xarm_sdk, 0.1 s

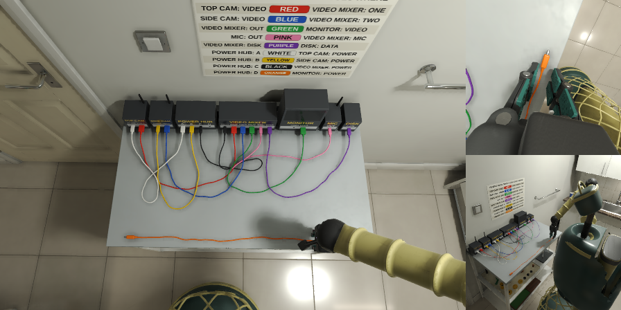R 433 -407 43, 0 -11 -99, -100 5 -1, 27. Base. Camera 371 -115 1119, 33 -1 -94, -4 -100 0
arm.set_servo_cartesian([433.2, -407.3, 43.1, -179.4, -6.1, -93.2])
arm.set_gripper_position(204)
base.move(0.0, 0.0, 0.0)

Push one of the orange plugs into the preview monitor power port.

arm.set_servo_cartesian([436.5, -405.9, 27.7, -179.5, -6.1, -93.4])
arm.set_gripper_position(152)
